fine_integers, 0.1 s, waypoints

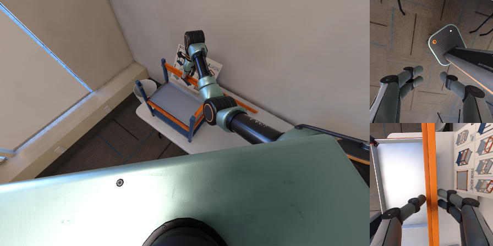R 658 -108 373, 14 7 -99, 70 -71 5, 21, tips 0 -19 145, 12 19 146, -12 19 146. L 124 243 207, -3 -7 -100, -59 -81 8, 32, tips 0 25 145, 12 -24 147, -12 -24 146. Base. Camera 112 -8 929, 41 -6 -91, -15 -99 0
65751,-10847,37338,-28789,-11938,-2494,2103,0,-1907,14499,1152,1916,14642,-1152,1896,14635,12446,24332,20744,29140,-9444,-111,3204,0,2522,14545,1152,-2407,14694,-1151,-2377,14631,0,0,0

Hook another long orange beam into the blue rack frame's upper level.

65665,-10852,38931,-28826,-11881,-2494,3005,0,-2336,14509,1151,2336,14656,-1151,2316,14648,12442,24352,20748,29153,-9450,-83,3210,0,2530,14542,1152,-2335,14691,-1152,-2386,14627,-4,7,3
